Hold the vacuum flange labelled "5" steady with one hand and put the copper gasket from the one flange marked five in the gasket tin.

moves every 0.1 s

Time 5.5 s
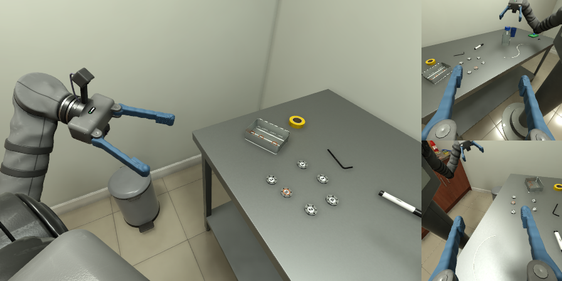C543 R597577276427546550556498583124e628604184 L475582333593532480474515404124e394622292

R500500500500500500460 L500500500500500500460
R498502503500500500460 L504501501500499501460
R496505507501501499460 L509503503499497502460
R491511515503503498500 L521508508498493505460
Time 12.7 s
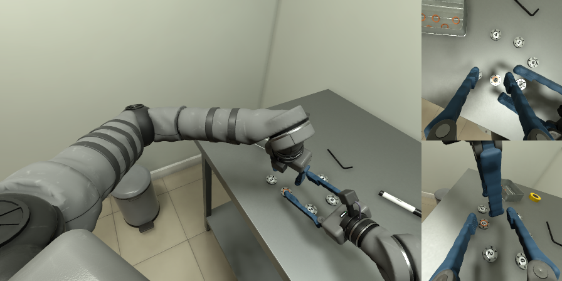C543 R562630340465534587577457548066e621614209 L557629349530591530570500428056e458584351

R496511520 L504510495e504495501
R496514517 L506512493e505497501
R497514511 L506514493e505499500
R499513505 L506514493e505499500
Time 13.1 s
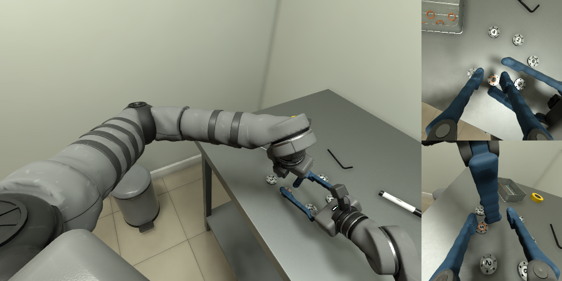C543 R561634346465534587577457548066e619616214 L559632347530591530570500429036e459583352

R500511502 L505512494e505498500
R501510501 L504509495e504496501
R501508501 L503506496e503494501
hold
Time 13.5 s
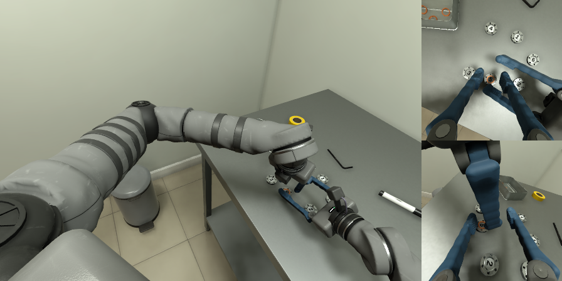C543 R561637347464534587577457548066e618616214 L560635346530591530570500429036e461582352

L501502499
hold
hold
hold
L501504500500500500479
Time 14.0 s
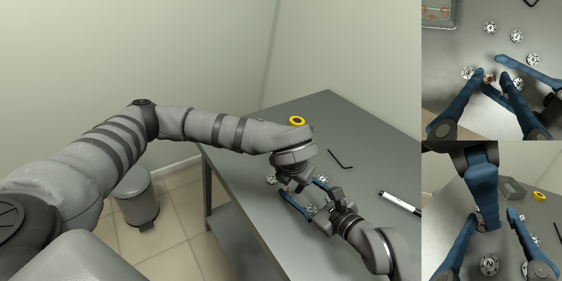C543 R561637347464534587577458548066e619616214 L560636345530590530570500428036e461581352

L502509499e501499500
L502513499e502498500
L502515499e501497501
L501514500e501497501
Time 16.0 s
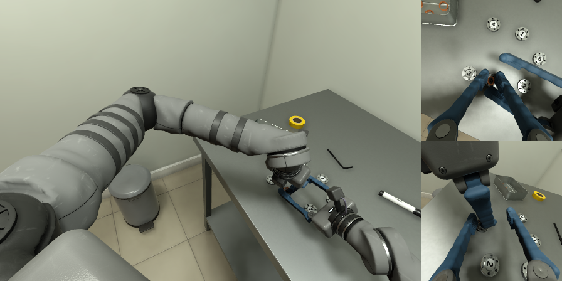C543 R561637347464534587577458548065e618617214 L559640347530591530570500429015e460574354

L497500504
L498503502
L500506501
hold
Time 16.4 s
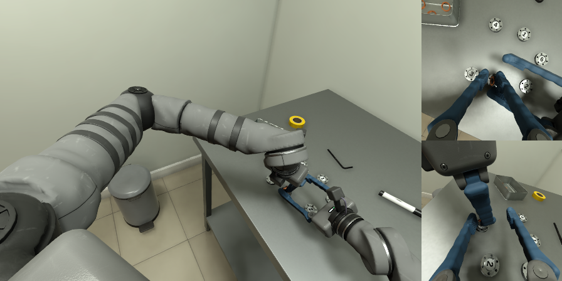C543 R561637347464534587577458548065e618617214 L558641348530590530570500428015e459575354

L501504500
hold
L500501500500500500485
hold
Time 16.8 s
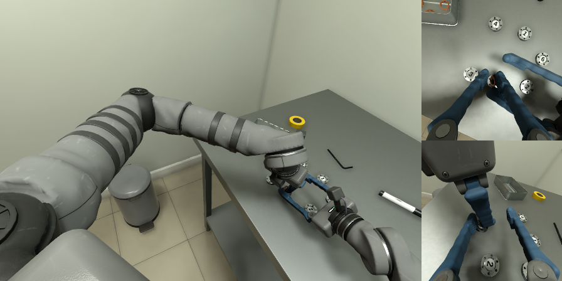C543 R561637347464534587577458548065e618617214 L558642348530590530570500428015e459575354

hold
hold
hold
hold
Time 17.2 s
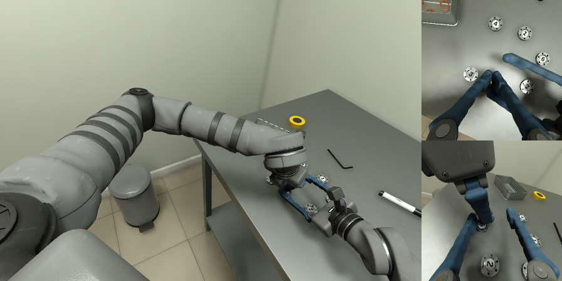C543 R561637347464534587577458548065e618617214 L558642348530590530570500428001e459575354

hold
L500497500
L500493500
L500485500
L499479501
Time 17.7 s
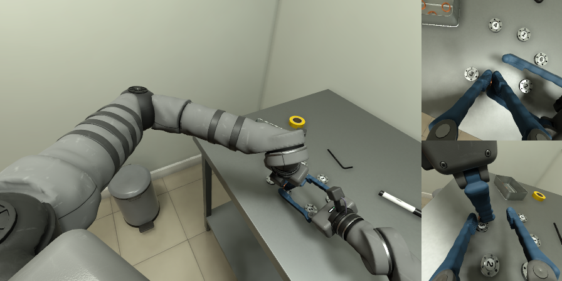C543 R561637347464534587577458548065e618617214 L558640348530590530570500428001e459574354

L499474502
L498472503
L497475503
L497481503
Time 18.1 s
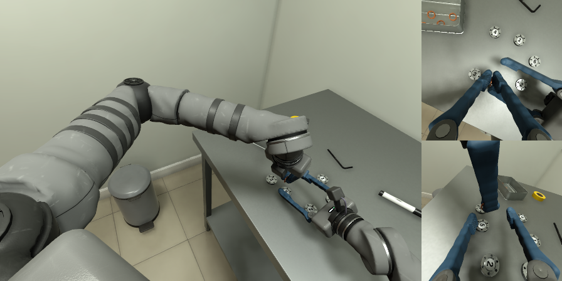C543 R561637347464534587577458548065e618617214 L557631348531590530570500428001e458570355

L498488502
hold
hold
hold
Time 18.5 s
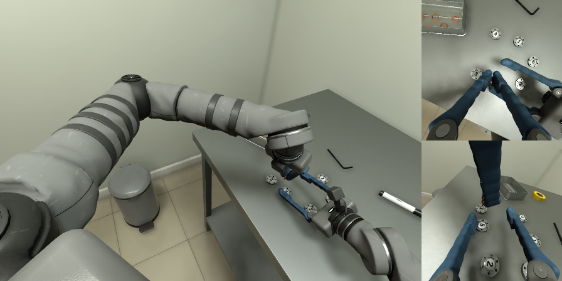C543 R561637347464534587577458548065e618617214 L557629349530591530570500428001e458568355

hold
L500497509
L501494519499499498500
L501492536499498497500
L502492550499497496500
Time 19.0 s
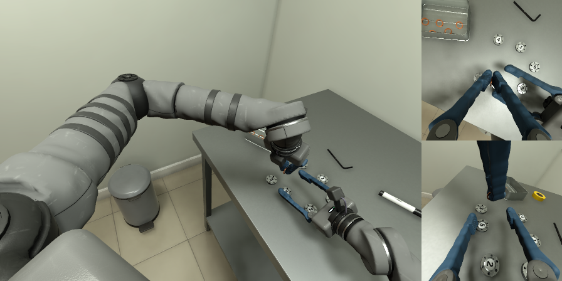C543 R561637347464534587577458548065e618617214 L557628355531590529571498429001e456567356

L502492561499496495500
L502493566499496494500
L502495569499496494500
L502497569500496494500
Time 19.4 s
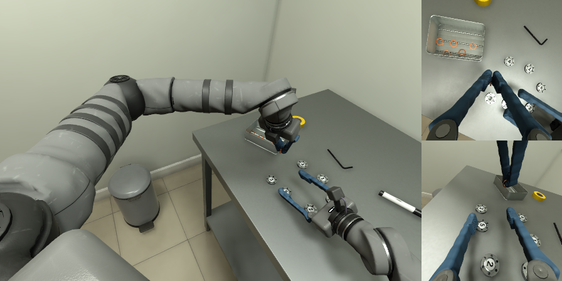C543 R561637347464534587577458548065e618617214 L559626374535589529573493432001e452568356

L502500569500496494500
L502504569500496494500
L502513567500496494500
L502523562500496494500
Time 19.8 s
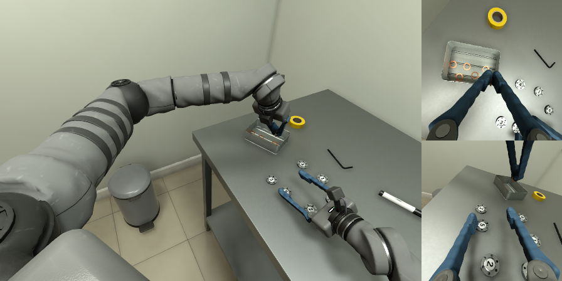C543 R561637347464534587577458548065e618617214 L559626393538588530575489435001e453570355

L501534550
L501540538501497497500
L500538523
L501531512501499499500
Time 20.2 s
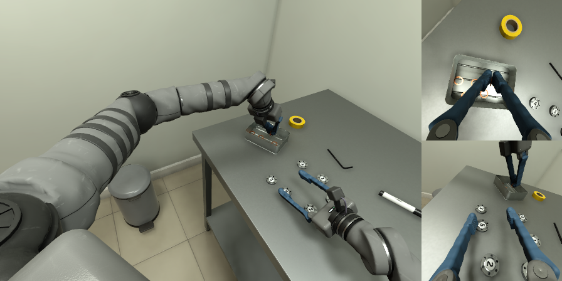C543 R561637347464534587577458548065e618617214 L560637406541586530577486437001e456577354

L500522505
L500516501500500500510
L500509500500500500508
hold
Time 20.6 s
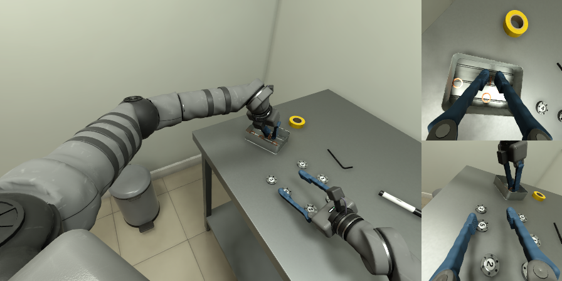C543 R561637347464534587577458548065e618617214 L560642407541586531577486437013e457580353

hold
hold
hold
hold
hold
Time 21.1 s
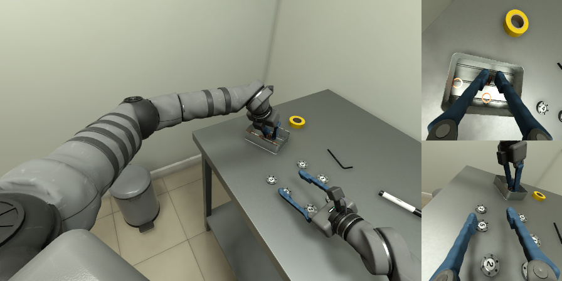C543 R561637347464534587577458548065e618617214 L560643407541586531577486437014e457580353

hold
L500493500
L499484500501500501540
R501502500 L497467500502500503540
R501499500 L494452499504500505540
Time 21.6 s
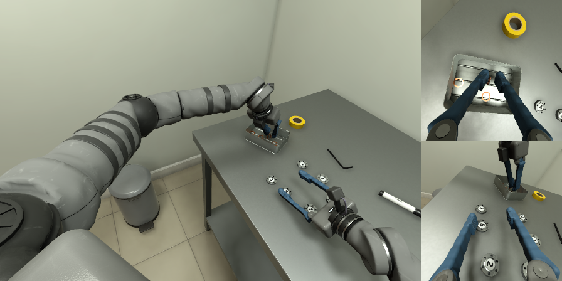C543 R561637347464534587577458548065e618617214 L560639407540586532577487437016e457578353

R501495499 L488440498505500506540
R501489499 L481436497505500506532
R503481496496502501500 L475440496504500506500
R505474491492503502500 L473449495503500505500
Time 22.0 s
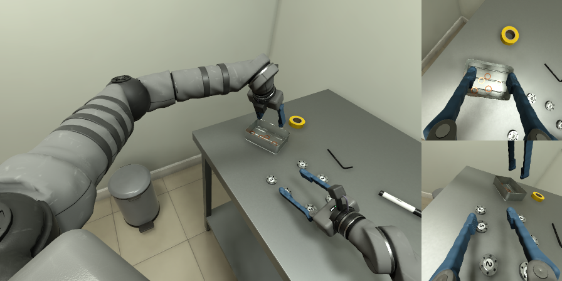C543 R561634347465535587577458548066e619616214 L555621407535586536577495437070e453567356

R510470482487504503500 L476462495502500504500
R514469472485505503500 L481474496502500503500
R518471465483506504500e528465491 L488486497
R520474460482506504500e528463488
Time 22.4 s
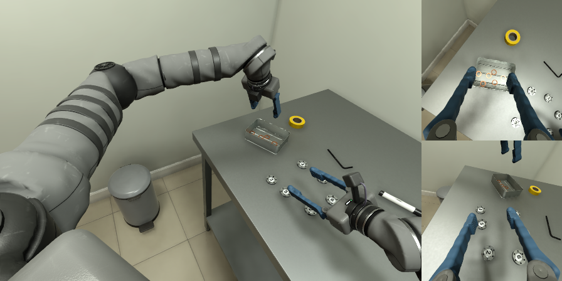C543 R564625340468545583581467549066e625609213 L549611405533586539577499437070e447561356

R520478459482506504500
R520482460483505504500 L499499500
R516487467486504503500
R512491475489503503500
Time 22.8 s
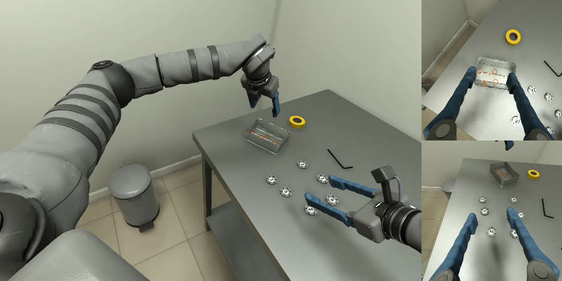C543 R570619328470558576585479549066e632599208 L548610405532586539577500437070e447560356

R507495485
hold
hold
hold
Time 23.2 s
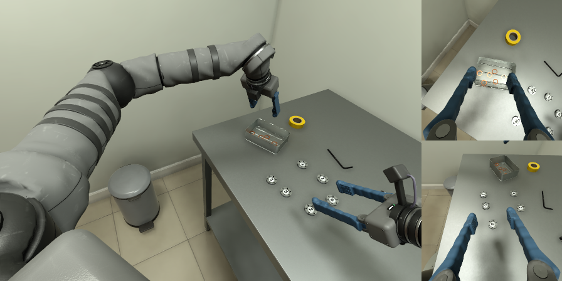C543 R572618324470561573586484548066e634596207 L548610405532586539577500437070e447560356

hold
hold
hold
hold
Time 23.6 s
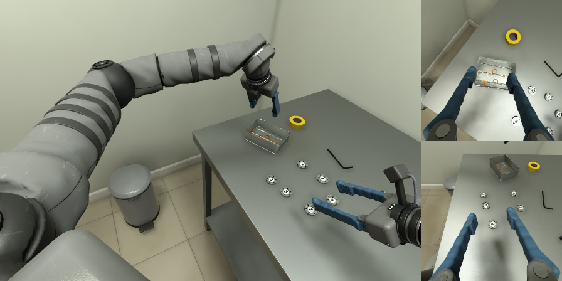C543 R572618324470561573586484548066e634596207 L548610405532586539577500437070e447560356

hold
hold
hold
hold
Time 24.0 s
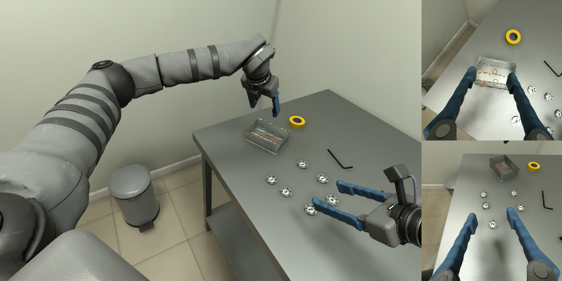C543 R572618324470561573586484548066e634596207 L548610405532586539577500437070e447560356

done
